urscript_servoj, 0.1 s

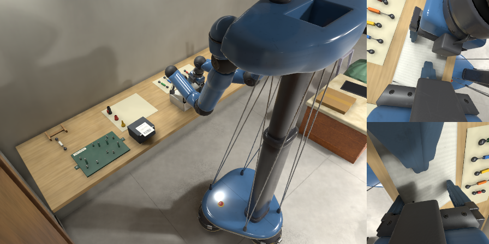R joints -23 16 85 -5 -90 -67, 546 -40 962, 21 0 -98, 98 -1 21, 94. L joints -8 16 87 31 -94 -72, 539 37 1000, 5 -53 -84, -99 -10 0, 0. Torso joints 830. Base. Camera -515 913 2049, 56 -44 -70, -65 -76 -4
servoj([-0.3967, 0.2784, 1.4860, -0.0837, -1.5654, -1.1765]) # right
rq_move(0) # right
servoj([-0.1331, 0.2729, 1.5212, 0.5487, -1.6366, -1.2563]) # left
rq_move(255) # left
set_torso([0.830])
set_base([0.000, 0.000, 0.0000])

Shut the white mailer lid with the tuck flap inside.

servoj([-0.3968, 0.2800, 1.5140, -0.0764, -1.6125, -1.1772]) # right
servoj([-0.1337, 0.2733, 1.5111, 0.5465, -1.6291, -1.2607]) # left
set_base([0.000, 0.000, -0.0002])
